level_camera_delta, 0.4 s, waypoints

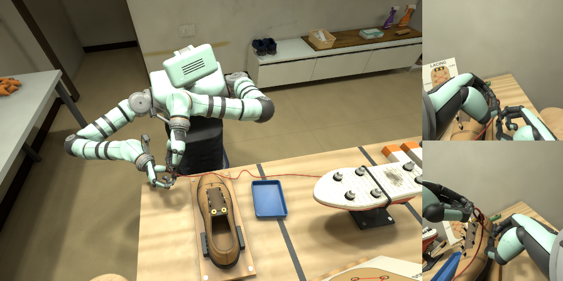R -142 595 378, 98 19 -10, -10 -3 -99, 0, tips 14 33 90, 16 43 91, 6 37 57. L -156 529 380, -41 79 -46, -44 27 86, 0, tips 15 -34 90, 16 -45 91, 5 -37 54. Base. Camera 705, -4 74 67, 100 6 0

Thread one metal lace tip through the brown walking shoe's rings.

R500500500t500499500i500502500m500500501 L500500500t500497499i500502499m500500500 B500500500
